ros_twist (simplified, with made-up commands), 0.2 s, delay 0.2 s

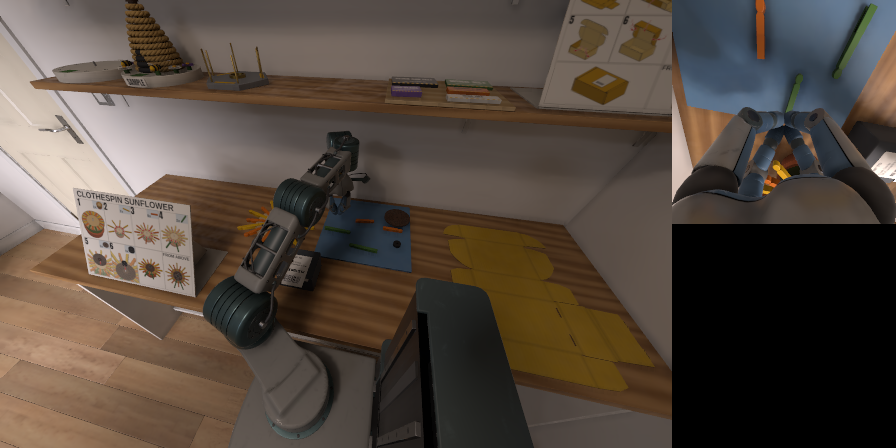R 89 -568 114, 1 1 -100, 54 84 2, 4, tips 0 -11 158, 11 0 159, 0 12 159, -12 0 159. Base. Head -78 44. Camera -43 82 674, 15 -70 -69, -98 -21 0

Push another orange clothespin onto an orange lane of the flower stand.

twist: {linear: {x: -0.203, y: -0.106, z: -0.065}, angular: {x: -0.01, y: 0.01, z: -0.40}}
gripper: {position: 0.000}
thumb: {thumb_x: 0.000, thumb_y: 0.000, thumb_z: 0.000}
index: {index_x: 0.000, index_y: 0.000, index_z: 0.000}
middle: {middle_x: 0.000, middle_y: 0.000, middle_z: 0.000}
ring: {ring_x: 0.000, ring_y: 0.000, ring_z: 0.000}
cmd_vel: {linear: {x: 0.000, y: 0.000}, angular: {z: 0.00}}
head: {pan: 0.00, tilt: 0.00}
